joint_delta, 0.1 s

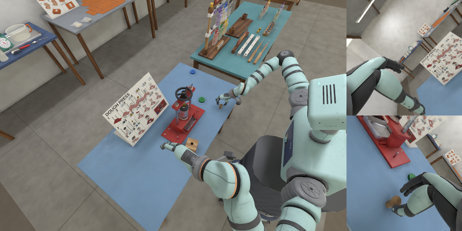R joints 68 92 -83 127 48 -51 92, 467 -315 55, 0 0 -100, 100 6 0, 32, tips 13 18 105, 17 62 106, 4 62 105. L joints 102 95 -47 103 112 -79 51, 546 312 500, 40 -9 -91, -89 19 -41, 81, tips 13 10 103, 18 -89 104, 3 -89 105. Torso joints 175. Base. Camera 459 478 1019, 26 -49 -83, -92 -40 -5

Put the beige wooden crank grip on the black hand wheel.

R479485499486468512507491t500505500i500493500m500495500 L500501500501500500500499t500500500i500500501m500500500 B500500500
